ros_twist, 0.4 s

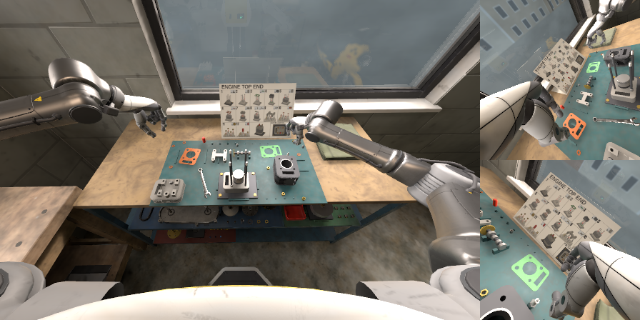R 703 -247 139, 0 4 -100, 96 28 1, 27, tips 15 21 123, 17 81 124, 7 47 80, -11 44 71. L 574 290 298, 0 0 -100, -82 58 0, 11, tips 15 -31 134, 17 -70 135, 7 -47 80, -11 -44 71. Base. Head 0 50. Camera 133 0 666, 64 0 -77, 0 -100 0

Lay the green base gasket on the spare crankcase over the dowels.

right_twist: {linear: {x: 0.145, y: 0.057, z: -0.180}, angular: {x: 0.04, y: 0.00, z: -0.39}}
right_gripper: {position: 0.015}
right_thumb: {thumb_x: 0.002, thumb_y: 0.004, thumb_z: 0.000}
right_index: {index_x: 0.004, index_y: -0.018, index_z: -0.001}
right_middle: {middle_x: 0.000, middle_y: 0.000, middle_z: 0.000}
right_ring: {ring_x: 0.000, ring_y: 0.000, ring_z: 0.000}
left_twist: {linear: {x: 0.000, y: 0.002, z: 0.000}, angular: {x: 0.00, y: 0.00, z: 0.00}}
left_gripper: {position: 0.011}
left_thumb: {thumb_x: 0.000, thumb_y: 0.000, thumb_z: 0.000}
left_index: {index_x: 0.000, index_y: 0.000, index_z: 0.000}
left_middle: {middle_x: 0.000, middle_y: 0.000, middle_z: 0.000}
left_ring: {ring_x: 0.000, ring_y: 0.000, ring_z: 0.000}
cmd_vel: {linear: {x: 0.000, y: 0.000}, angular: {z: 0.000}}
head: {pan: 0.00, tilt: 0.00}
